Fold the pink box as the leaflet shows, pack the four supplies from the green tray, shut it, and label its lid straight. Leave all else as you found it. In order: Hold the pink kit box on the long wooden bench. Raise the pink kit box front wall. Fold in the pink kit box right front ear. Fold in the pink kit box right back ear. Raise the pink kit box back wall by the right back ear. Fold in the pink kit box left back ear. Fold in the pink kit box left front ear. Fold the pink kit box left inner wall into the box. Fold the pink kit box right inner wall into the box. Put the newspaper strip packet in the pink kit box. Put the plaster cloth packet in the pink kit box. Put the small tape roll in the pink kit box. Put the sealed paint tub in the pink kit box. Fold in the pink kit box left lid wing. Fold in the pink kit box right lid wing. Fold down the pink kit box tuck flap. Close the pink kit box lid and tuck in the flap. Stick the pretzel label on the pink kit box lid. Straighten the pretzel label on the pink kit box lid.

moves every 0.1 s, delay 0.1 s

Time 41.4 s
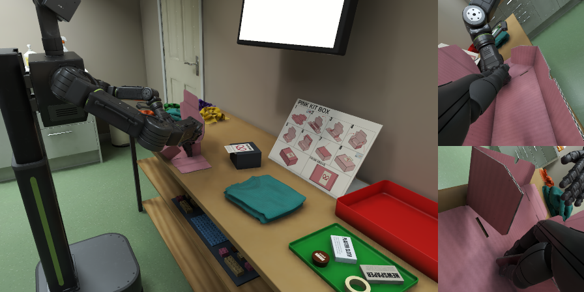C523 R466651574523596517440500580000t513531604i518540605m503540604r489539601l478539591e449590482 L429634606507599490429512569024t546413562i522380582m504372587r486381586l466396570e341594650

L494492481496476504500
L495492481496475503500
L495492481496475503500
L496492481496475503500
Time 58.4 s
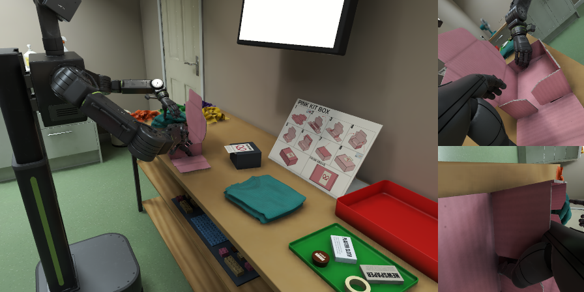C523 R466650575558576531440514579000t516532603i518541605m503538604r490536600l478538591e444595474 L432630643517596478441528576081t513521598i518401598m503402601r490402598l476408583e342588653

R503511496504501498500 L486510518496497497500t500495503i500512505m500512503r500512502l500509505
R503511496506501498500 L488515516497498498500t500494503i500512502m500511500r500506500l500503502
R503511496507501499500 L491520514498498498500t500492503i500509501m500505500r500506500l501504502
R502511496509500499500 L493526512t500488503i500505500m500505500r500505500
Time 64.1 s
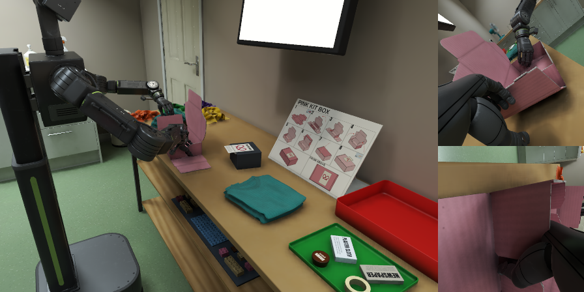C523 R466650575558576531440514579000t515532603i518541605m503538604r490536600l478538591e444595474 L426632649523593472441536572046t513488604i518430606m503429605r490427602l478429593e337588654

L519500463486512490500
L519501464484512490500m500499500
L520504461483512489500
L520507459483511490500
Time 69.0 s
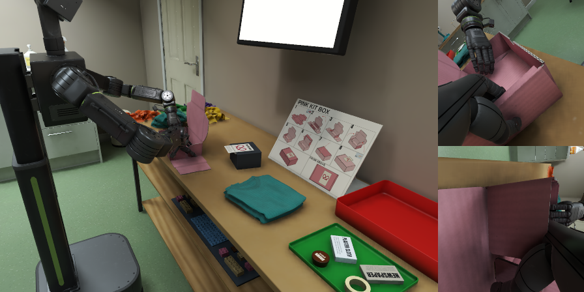C523 R467649574558573537441507580047t513509604i518568605m503568605r489569602l477571592e443595470 L438646622502600494463506593004t513466602i519450604m503450604r490446601l477450592e359589647

Rt500501500 Lt502478489m501509496r500502500
Lt502477489i496519491m501509496r500502500
Lt501475487i493519491r500502500
hold
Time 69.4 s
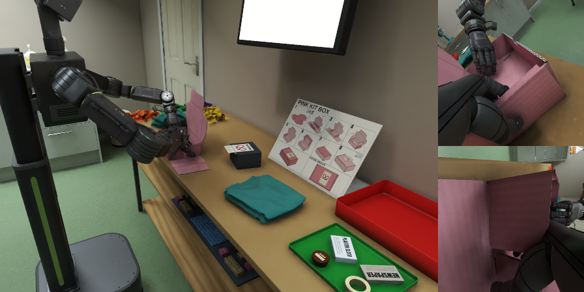C523 R467649574558573537441507580047t513509604i518568605m503568605r489569602l477570592e443595470 L438646622503600492463509593003t515467602i523452605m504451604r490449601l478450592e358590647

Lt502474486i498521490m500510495r500503499l501502499
R499498500499501502500t500496500i500504500m500505500r500505500l500505500
R497494500497505508500t500491500i500510500m500510500r500510500l500509498 Lt503473485i500522489m501511495r500503499
R495490500495509513500 Lt503472484i498522488m502511494l501501500
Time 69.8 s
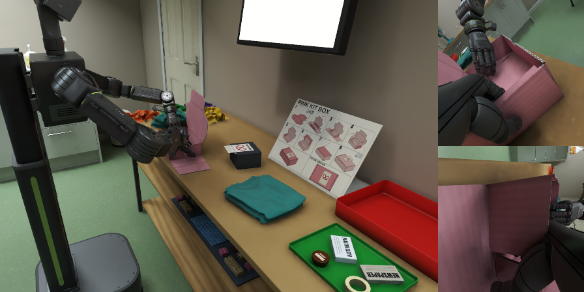C523 R467649574558573536441507580048t513509604i518569606m503569605r489570602l477572592e443595471 L438646622503600492464509593003t514467602i518451605m502451604r490450601l477450591e358590647

R494487500494512517500
R494486500494513519500 Lt503471483i499523488r500503499
R493486500493514520500 Lt503470482i498524487m500512494l501502499
R493486499493514520500 Lt503469481
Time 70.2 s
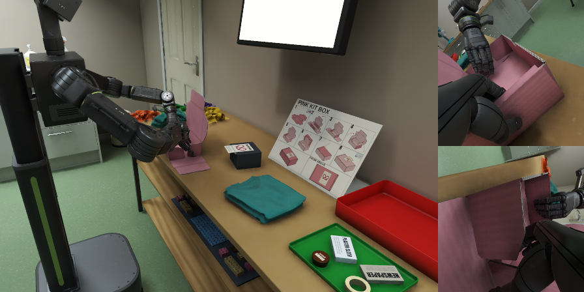C523 R465646574549583526449503586065t513501604i518578606m503578605r489578602l477577591e444594472 L438646622503600492464509593003t514467602i518451605m505451604r490450601l478450592e358590647

R493485498494513520500
R495483497495512518500 L499502500500499500500t503468480i499525486m500513493r501504499
R495481496496510517500 L498502499500498500500
R496479494498508516500 L498502499500497500500
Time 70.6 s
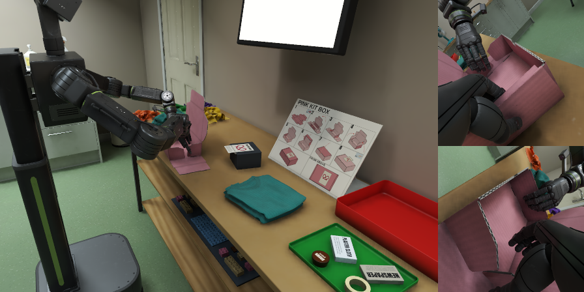C523 R463642573533593515461499592065t513501604i518578605m503578605r489578602l477577591e445593474 L438646622503600492464509593003t514467602i518451605m505451604r490450601l478450591e358590647

R496477493499506515500 L497502499500497500500
R496477492500505514500 L496502499500497500500
R496476492500504513500 L495502498500497500500
R498477491501504512500 L495502498500496500500
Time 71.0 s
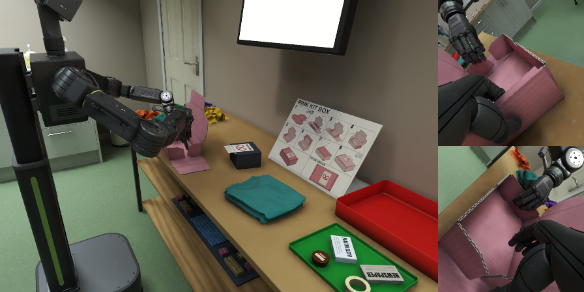C523 R461636571518598510469496595065t513501604i518578605m503578605r489578602l477577591e447590473 L437646622503600492461509592003t513467602i517452605m507451604r490450601l477450591e357590647

R502480491502502512500 L495502498500496500500
R506483491503500511500 L495502498500495500500
R512487491505497510500 L494502497500495500500
R517490490506494509500 L493502497500494500500m497514492r500505498l502501500
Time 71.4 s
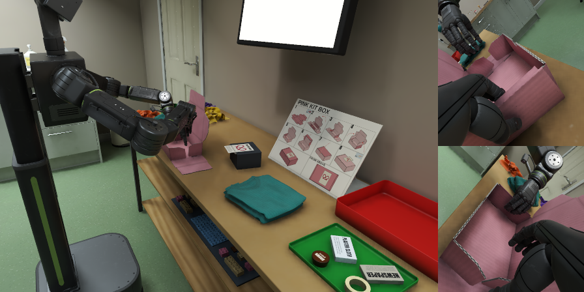C523 R461630568506599511473491596065t513501604i518578605m503578605r489578602l477577591e447588470 L436646621504600492458509590003t513467602i517452605m507451604r490451601l477450591e355590648

R520493490506492509500 L493502497500494500500t505469481
R519495491506493507500 L493502497500494500500
R514497494504495505500
hold
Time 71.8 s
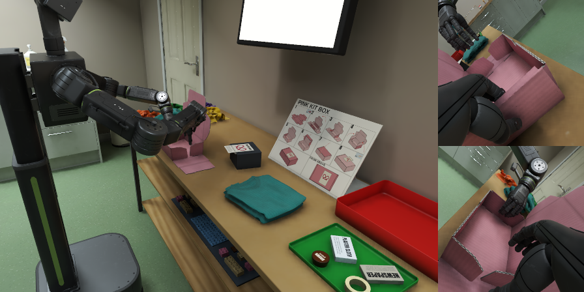C523 R467627565495598517467482593065t513501604i518578605m503578605r489578602l477577591e447587470 L435646620504600492453509588003t513467602i517452605m507451604r490451601l479450591e352590649

hold
hold
hold
hold
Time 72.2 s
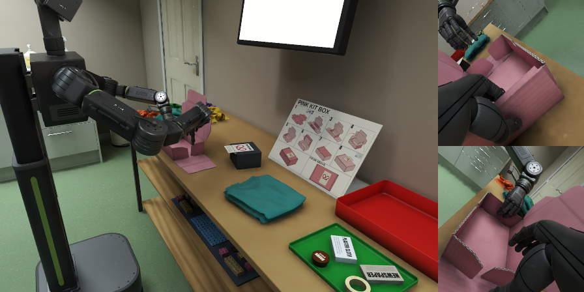C523 R468627565493598519466480592065t513501604i518578605m503578605r489578602l477577591e447588471 L434646620504600492451509587003t513467602i517452605m507452604r490451601l478450591e351590650

hold
R498499500 Li499524486m497515491r501505498l499501499
hold
R498499499
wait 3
L500504500497501507500t504471484i498520490l501501500
L501506501494501514500t503478489i499516492m497513492r500504498l501500500
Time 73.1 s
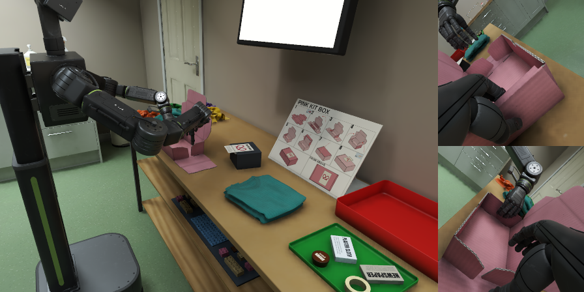C523 R468627565493598519466480592065t513501604i518578605m503578605r489578602l477577591e447588470 L434646620504600492451509587003t514467602i518452605m507452604r490451601l478450591e351590650

L502508501490502519500t502484494i499513495m497511494r500503499
L501510501489502521500t501487495i497510496m498507496r500502499l498498501e538498483
R500500500501500500500 L500512502488502520500t500488496i495508496m501502499r500501500l498498501e539496482
R502499498 L499512502488502518500t500489496i497508496m501501500e538495481
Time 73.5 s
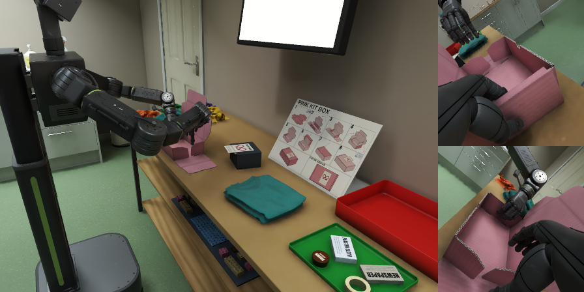C523 R468627564493598519466480592065t513501604i518578605m503578605r489578602l477577591e447588470 L435647620486597483451508587004t514469603i519452605m502453602r490452600l478449591e359590646

R505499494501499500500 L499511502490501514500t500490497i499508497m501501501e531496482
R509498489502499501500 L499508501494501510500t499492497l500501500e523497485
R511499485502499501500 L498508500497500507500e516497490
R513499485503499501500 Lt499492497i499507497m500502499r500500499e513498493
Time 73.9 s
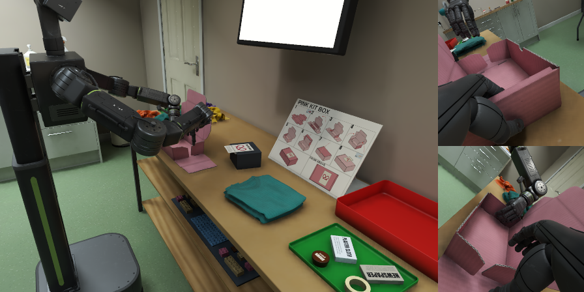C523 R470626562492598521465478591065t513501604i518578605m503578605r489578602l477577591e447588470 L435648620473593474451510587005t514469603i518452604m503452604r490452601l477449592e368588642

R510500489 L497509501499499505500t500489496i499505498m500501500r499498501
hold
hold
Lt500490497
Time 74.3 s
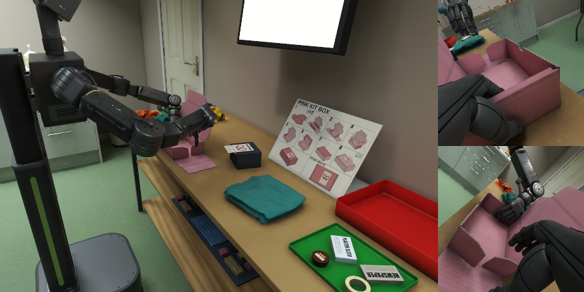C523 R473626559492597523465475590065t513501604i518578605m503578605r489578602l477577591e446587468 L435648620472592475451509587005t514469603i517452604m503452604r489451601l477449592e370586642

hold
Lr500501500
hold
L497508501
R501500502
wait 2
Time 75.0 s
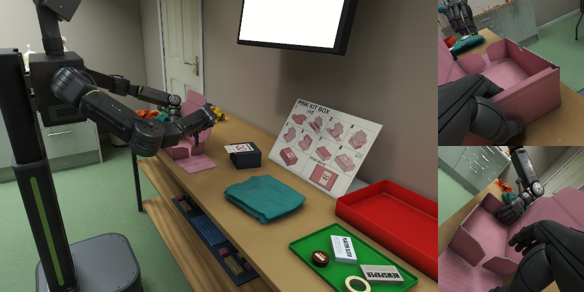C523 R473626559492597523465476590065t513501604i518578605m503578605r489578602l477577591e446587468 L435649620472593475451509587005t514469603i517452604m503452604r489451601l477449592e370586642

hold
hold
L497510501
L497512501499500505500
L497513501
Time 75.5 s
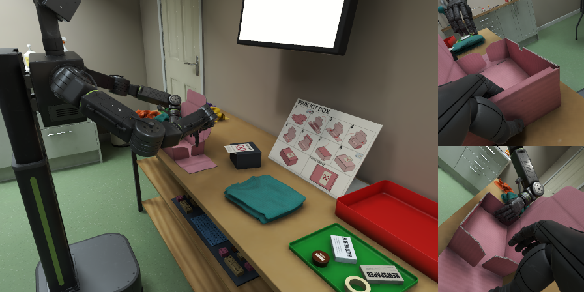C523 R473626559492597523465476590065t513501604i518578605m503578605r489578602l477577591e446588468 L435649620472593475451509587005t515469603i517452604m503452604r489451601l477449592e370586642

L497514501500499505500e510501493
L497514501
hold
R501501502
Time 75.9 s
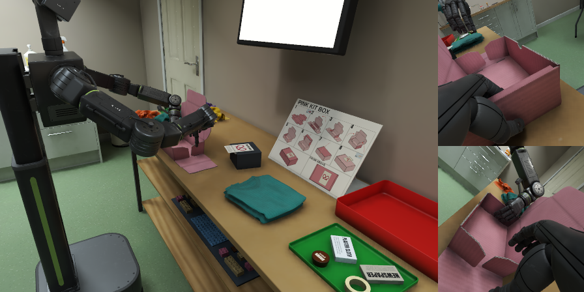C523 R473626559492597523465475590065t513501604i518578605m503578605r489578602l477577591e446587468 L435649620472593477452507587005t515469603i517452604m503452604r489451601l476450592e371585642

Lm500501500
L496512501497499506500
hold
hold
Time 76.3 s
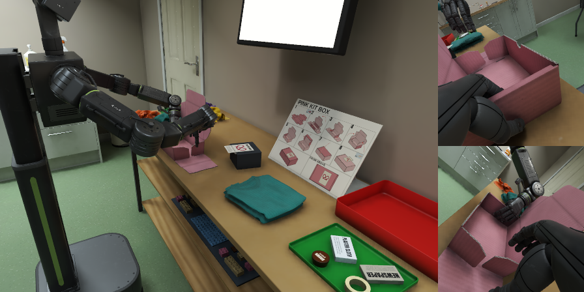C523 R473626559492597523465475590065t513501604i518578605m503578605r489578602l477577591e446588468 L435649620472593477452507587005t515469603i517452604m503452604r489451601l476450592e371585642

hold
hold
R505504494501500501500 L496510501498499504500t500480491i500511496m500504498r501502499l501501500
R510507487503500502500 L496509500t503467480i499519491m501508496r501504499l501502500
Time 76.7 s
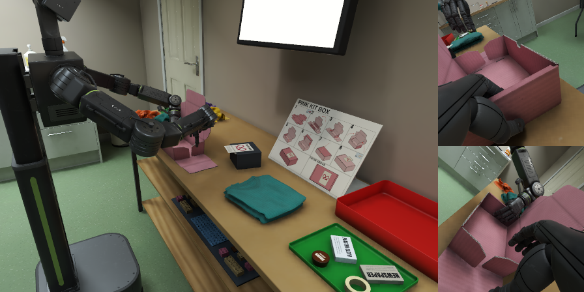C523 R473626559492597523465475590065t513501604i518578605m503578605r489578602l477577591e446588468 L435649620472593477452506587005t515469603i517452604m503452604r489452601l476450592e371585642

R514510481505500502500e496501491 L496508500499499503500t504463475i499522489m501510495
R516511478506500502500 L495507500499499502500t504462474i498523488m501511495r500504499l501502499
R515513478505500502500 L495505500498499501500
R514515479505500502500 L495505501497499501500r500505498l501501500
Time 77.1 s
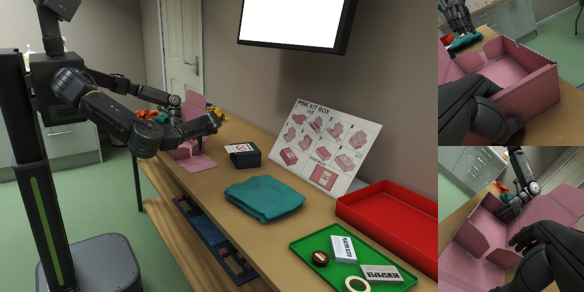C523 R477629553489595528465470589065t513501604i518578605m503578605r489578602l477577591e445588466 L435650620473594479452506587003t516467602i518452605m504452604r490453601l477452591e370585643

R511518481 L495504501496499500500
R509522484503500501500 L495504501495499499500
R507526486 L495504502493499498500
R505530490 L495505502492499497500
